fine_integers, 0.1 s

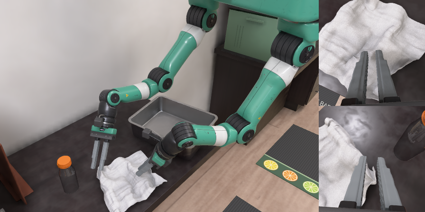R 582 -73 814, 51 41 -76, 63 -78 0, 18. L 467 25 801, 35 -47 -81, -80 -60 -1, 12. Base. Camera 814 588 1524, -50 -66 -56, -80 60 0
58163,-7337,81375,-25914,-9108,-9661,1793,46664,2460,80082,24641,-12349,8004,1223,0,0,0

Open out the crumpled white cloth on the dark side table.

55606,-6376,79822,-25623,-7921,-11193,1641,46584,2524,78115,24598,-12274,7977,1223,-17,3,1
